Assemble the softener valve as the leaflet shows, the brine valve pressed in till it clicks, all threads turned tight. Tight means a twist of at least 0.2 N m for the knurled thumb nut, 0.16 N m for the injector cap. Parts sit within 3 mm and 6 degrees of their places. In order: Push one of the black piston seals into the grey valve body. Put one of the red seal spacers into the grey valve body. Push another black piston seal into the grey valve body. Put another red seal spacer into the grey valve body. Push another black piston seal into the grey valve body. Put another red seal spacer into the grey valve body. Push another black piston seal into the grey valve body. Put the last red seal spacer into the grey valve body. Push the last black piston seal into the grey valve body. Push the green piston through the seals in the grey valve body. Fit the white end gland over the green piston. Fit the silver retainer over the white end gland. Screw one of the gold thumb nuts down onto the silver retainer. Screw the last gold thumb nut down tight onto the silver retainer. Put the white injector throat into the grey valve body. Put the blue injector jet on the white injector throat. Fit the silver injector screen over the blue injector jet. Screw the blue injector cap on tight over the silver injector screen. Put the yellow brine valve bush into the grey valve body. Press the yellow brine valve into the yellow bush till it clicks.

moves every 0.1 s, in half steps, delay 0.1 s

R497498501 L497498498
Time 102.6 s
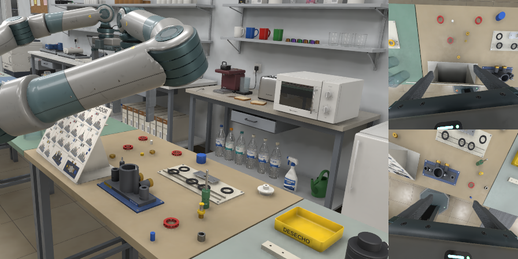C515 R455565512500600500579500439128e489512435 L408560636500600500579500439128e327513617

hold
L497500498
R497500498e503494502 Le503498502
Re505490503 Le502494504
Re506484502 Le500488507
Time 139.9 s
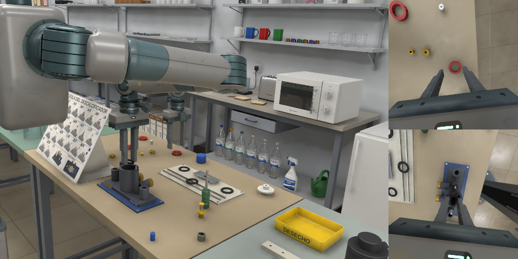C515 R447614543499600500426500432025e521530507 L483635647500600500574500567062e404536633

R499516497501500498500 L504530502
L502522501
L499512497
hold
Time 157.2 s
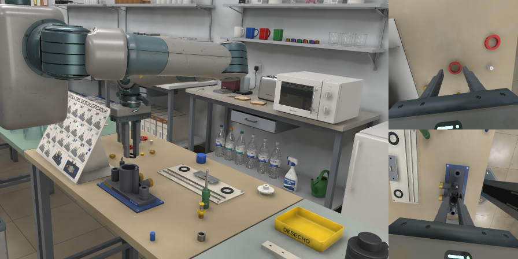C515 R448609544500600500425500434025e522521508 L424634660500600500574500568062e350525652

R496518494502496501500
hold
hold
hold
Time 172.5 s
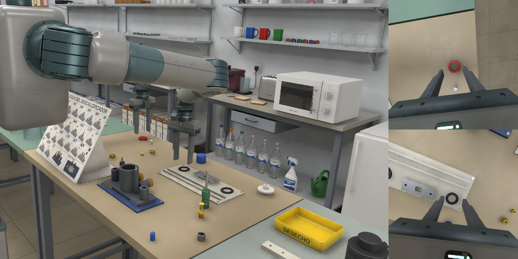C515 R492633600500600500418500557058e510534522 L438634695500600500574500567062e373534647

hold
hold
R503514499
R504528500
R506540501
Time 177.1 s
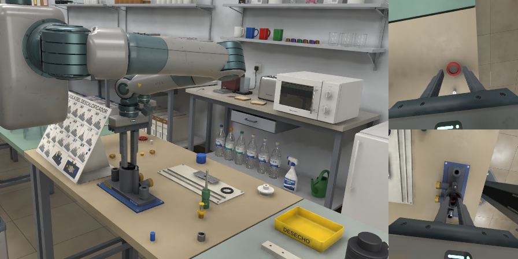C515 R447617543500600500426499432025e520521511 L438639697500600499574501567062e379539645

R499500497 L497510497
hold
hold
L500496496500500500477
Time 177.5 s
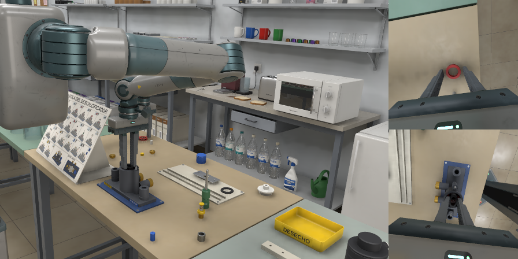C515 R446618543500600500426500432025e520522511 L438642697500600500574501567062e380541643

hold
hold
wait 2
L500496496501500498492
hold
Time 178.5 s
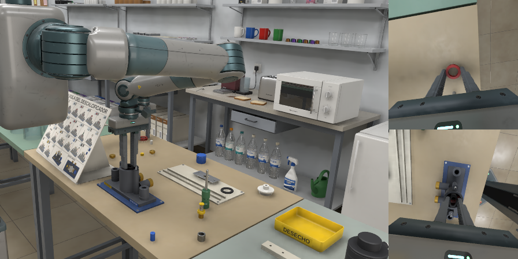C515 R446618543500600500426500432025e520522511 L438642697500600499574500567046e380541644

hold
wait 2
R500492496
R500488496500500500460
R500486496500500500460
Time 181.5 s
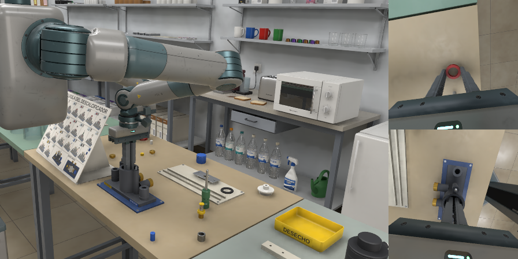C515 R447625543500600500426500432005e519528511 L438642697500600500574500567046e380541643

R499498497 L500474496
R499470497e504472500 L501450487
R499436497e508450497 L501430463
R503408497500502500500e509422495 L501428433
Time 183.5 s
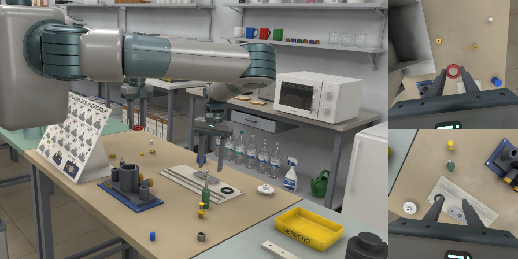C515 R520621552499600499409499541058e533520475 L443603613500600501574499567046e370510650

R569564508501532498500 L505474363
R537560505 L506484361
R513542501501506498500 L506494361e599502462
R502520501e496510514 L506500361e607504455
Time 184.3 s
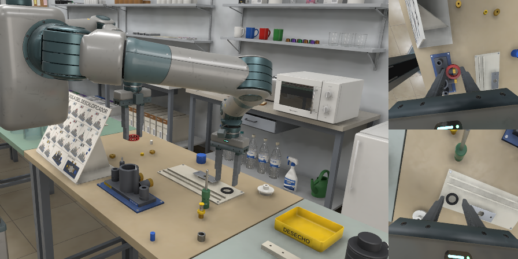C515 R532633553499600500418499557058e532528477 L446600566500600501574500567046e402508637

L505526378
L501534396
L500546430
L499548462
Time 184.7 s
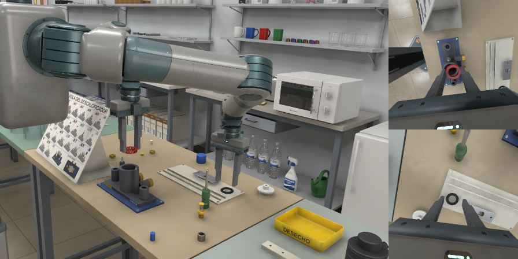C515 R532633553499600500418499557058e532527477 L447605546500600500573500568046e420513624

L497536486
hold
hold
hold
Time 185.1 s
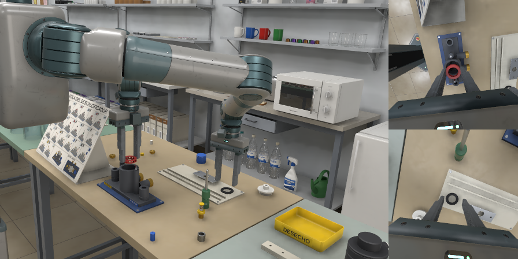C515 R532633553499600500418499557058e532527477 L447611543500600500573500568046e423519620

hold
hold
hold
R495498502 L496500505
hold
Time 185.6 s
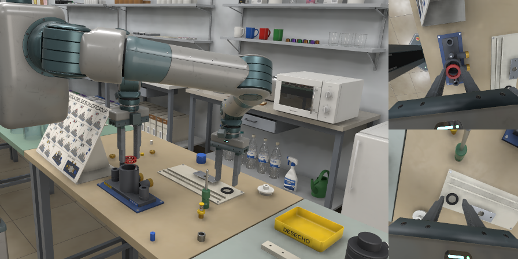C515 R532633553499600500418499557058e532527477 L447611543500600500573500568046e423519620

R495496502
hold
L496500500
hold
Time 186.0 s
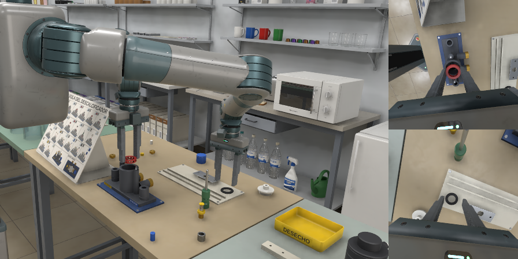C515 R532633554499600500418499557058e532527477 L447611543500600500573500568046e423519621

hold
R499508502 L496510500
R504524502501500498500 L496526500
R507536503 L496536500
R507538503 L496534500
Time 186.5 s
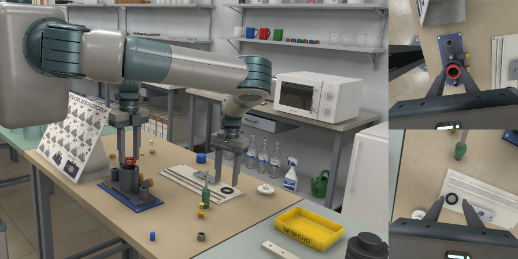C515 R532635554499600500418499557058e532528478 L447613543500600500573500568046e423521621

R506534502 L498522499
R499526502 L496512498
R498516499
hold
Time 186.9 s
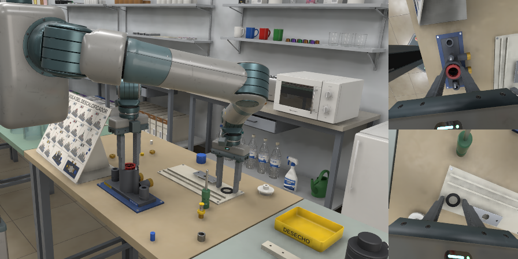C515 R534641554500600500418500557058e531532479 L447618543500600500573500568046e423525620

hold
R498498499500500500462
hold
hold
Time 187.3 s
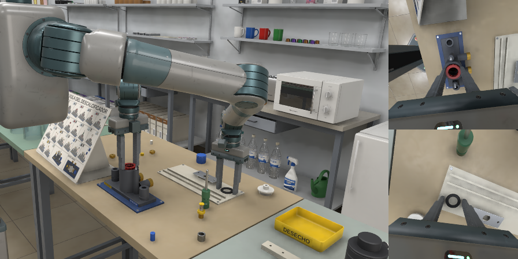C515 R534642554500600500418500557045e531533480 L447618543500600500573500568046e423525620

hold
hold
hold
L496500500500500500510
L496500500500500500509
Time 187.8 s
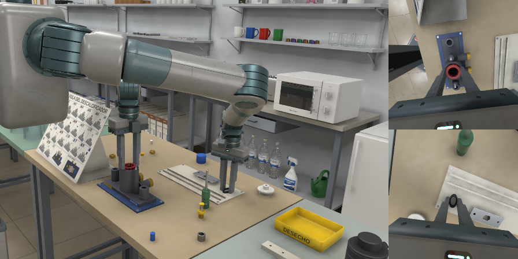C515 R534642554500600500418500557025e531533480 L447618543500600500573500568046e423525620

hold
hold
L497492501
L498470506
R496492500 L501448518
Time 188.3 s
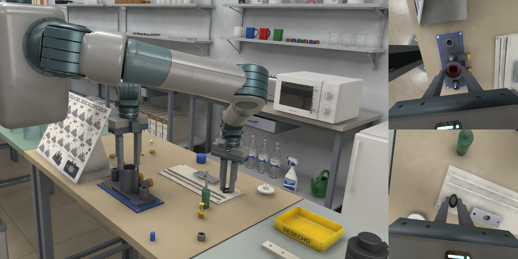C515 R534642554500600500418500557025e531533480 L446618543500600500573500568055e423525620

R494472499 L507438544
R486450498500494500500 L511442575500500500485
R465430496500486500500e506480496 L512452608e424444565
R438424493498474499500e508452492 L511458627
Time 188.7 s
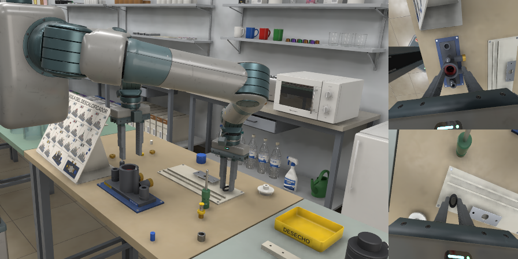C515 R533639554500600500418500557025e531531479 L448609549500600500573500568053e418517625

R411426490498462499500 L505462635
R393434486500454500500 L497466638
R383440484499450502500 L490470639
R379446483499448502500 L484480639
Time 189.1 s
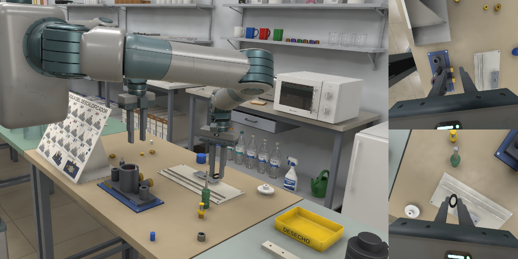C515 R521627553501600500408501540025e533523477 L449603572500600500573500568040e402509637

R379448483499446502500 L475496638e392492547
R376452484497446501500 L467518632e397504541
R376454484497446501500 L462546623e413522530
R375458483497444501500e489472550 L460570613
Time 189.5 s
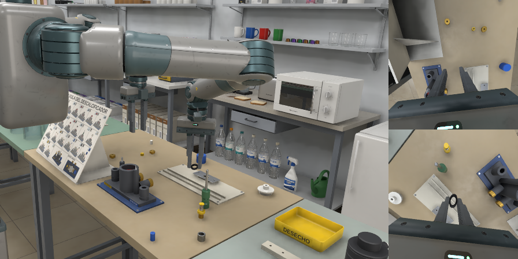C515 R500618550500600501400500510025e533517478 L446601595500600499573500568040e383507646

R375462483499444502500e484478556 L458584602
R375462483499444502500e481478564 L459584589
R373470482499444502500e475486574 L464574569
R373470482500444500500e469488582 L472552549
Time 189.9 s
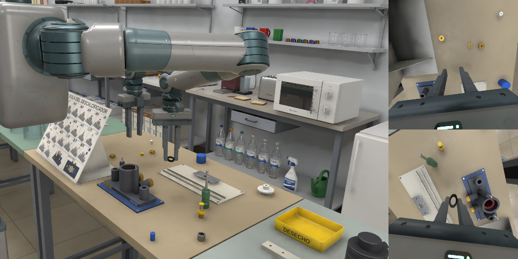C515 R479611548501600500403500477025e530513488 L439614614500600499573501568040e370514650

R371476481500444500500e463492591 L484528526
R377482482499446502500e459496591 L493510510
R394498483499454502500e461508581
R419516487499464502500e468520565
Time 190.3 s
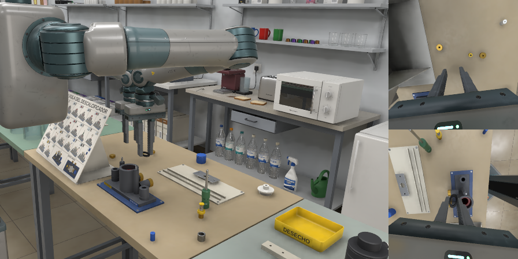C515 R458607545501600500416501446025e524511503 L436621621500600500573500568040e365517650

R448532489499478502500e479536539
R472536494501488503500e487534520
R489530495
hold
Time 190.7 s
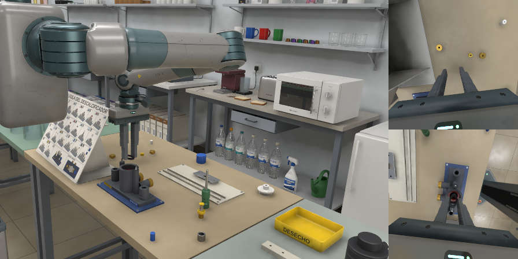C515 R446611544500600499426500433025e519515512 L436621621500600500573500568040e365517650

hold
hold
hold
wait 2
R502500494 L502498494
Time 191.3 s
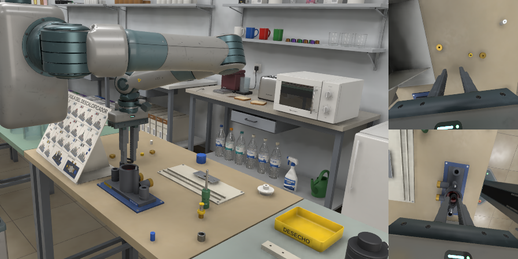C515 R446613544500600500426500433025e519517512 L436621620500600500573500568040e365518650

hold
hold
hold
hold
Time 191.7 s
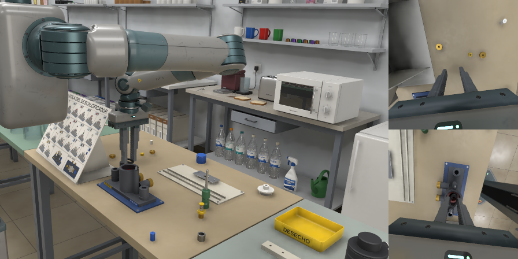C515 R447613543500600500426500433025e520517512 L436621620500600500573500568040e366518650

R499510497
R499522497499500497500
R499528497
R499524497
R501514498
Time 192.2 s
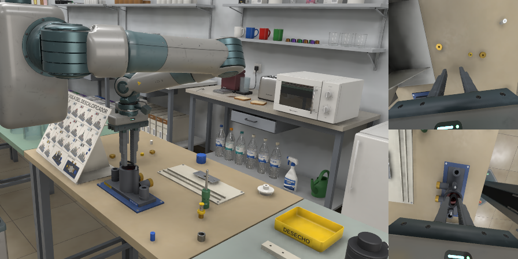C515 R446616543500600499426500433025e519519512 L436621620500600500573500568040e366518650

hold
hold
hold
R499498497502500501525
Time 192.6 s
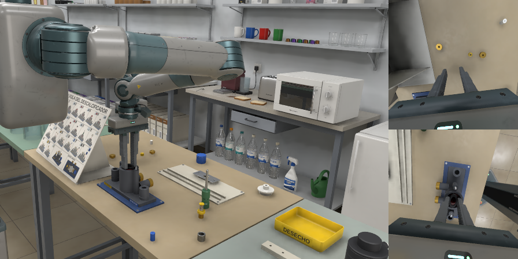C515 R447618543501600500426500433025e519521513 L436621620500600500573500568040e366518650

hold
hold
hold
hold
R499492497
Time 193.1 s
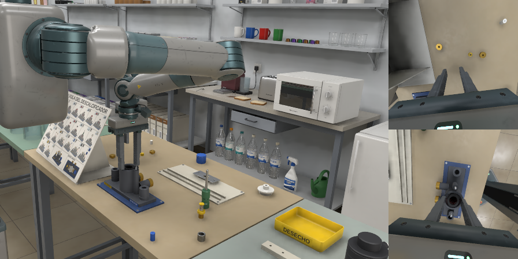C515 R447618543500600500426500433050e519521512 L436621620500600500573500568040e366518650

R499488497500500500460
R499486497500500500460
R500492496500500500478
hold
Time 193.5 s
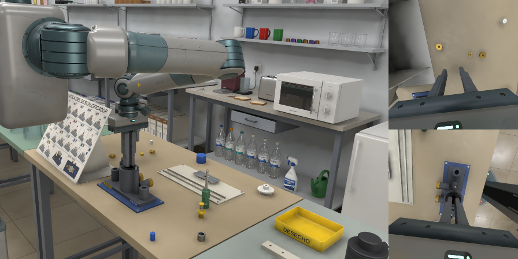C515 R446616543500600500426500433010e519520512 L436621620500600500573500568040e366518650

R501500498
R501510498
R499520497
R499528497
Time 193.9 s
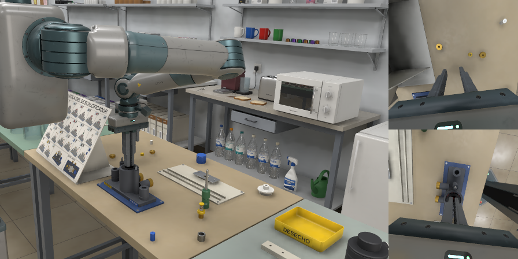C515 R447617543500600500426500433006e519520512 L436621620500600500573500568040e366518650

R499530497
R500534496
R500534496
R500526496e497512503
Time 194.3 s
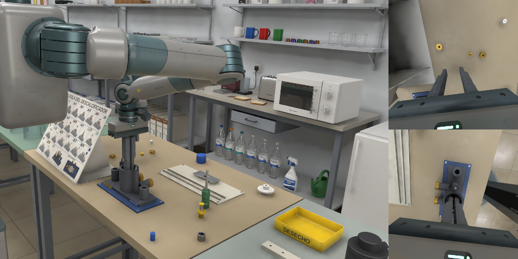C515 R447621543500600500426500432006e519524512 L436621620500600500573500568040e366518650

Re497508503
hold
hold
R500494496
R502468496
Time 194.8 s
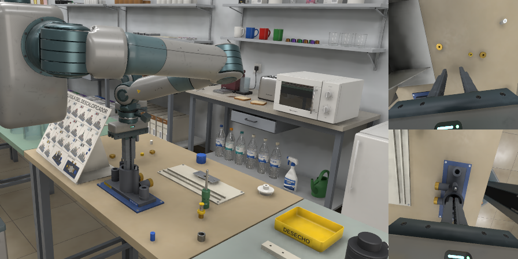C515 R446622543500600500426501432006e519523512 L436621620500600500573500568040e366518650

R507434494
R517408492
R545408482
R576422474e543422412
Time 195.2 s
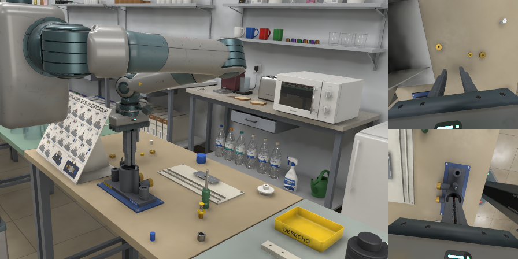C515 R448613543500600500426500433006e520517511 L437622620500600500573500568040e366518650

R607440468e552430379
R624450464499500502531e549442362
R632458461e544454353
R632464461
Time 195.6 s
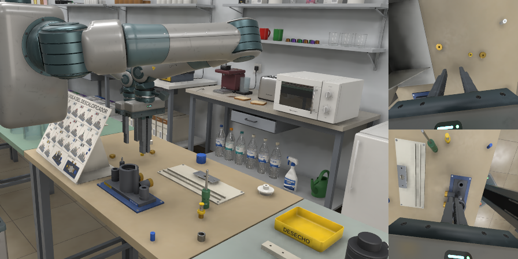C515 R463602539500600500426500432010e528505493 L436621620500600500573500568040e366518650

R632470461
R634476462499500497500
R637480461
R634488462e504496395
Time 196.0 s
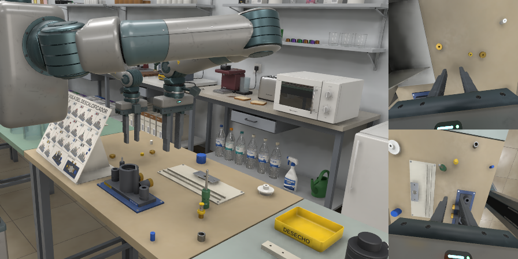C515 R486596533499600500426500432037e533500468 L436621620500600500573500568040e366517650

R622502465e501500411
R602516470
R568534479
R538542488
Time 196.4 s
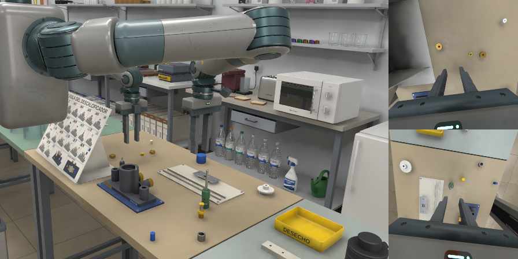C515 R508596527500600500426500432037e534500451 L437621620500600500573500568040e366518650

R513536495
hold
hold
hold
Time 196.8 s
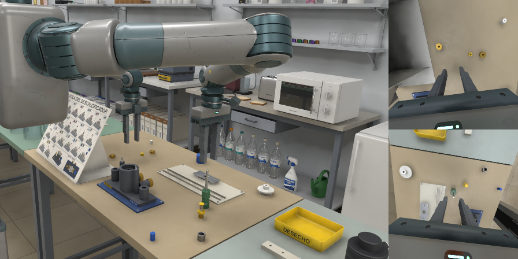C515 R513602525500600500426500432037e534504449 L437621620500600500573500568040e366518650

hold
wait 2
R497498501
hold
hold
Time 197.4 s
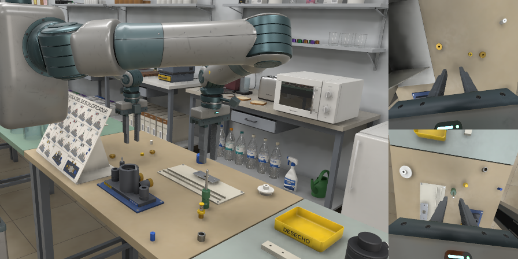C515 R513602525500600500426500432037e534504449 L437621620500600500573500568040e366518650

hold
R497520497
R498540495
R496560494
